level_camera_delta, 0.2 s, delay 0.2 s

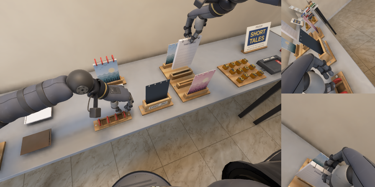R 199 298 503, 0 100 1, -36 -1 93, 5, tips 15 37 124, 24 56 125, 6 57 125, -9 41 58, -21 40 52. L -73 489 288, 0 100 0, -93 0 -36, 13, tips 15 -32 125, 24 -60 125, 6 -60 125, -10 -40 66, -21 -40 59. Base. Camera 554, 0 80 60, 100 0 0

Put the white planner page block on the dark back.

R451442430500500500495t502519493i498491496m500492496r499501499l500501499 L500500500500500500499t500500500i500500501m500500500r500500501l500500500 B500500500
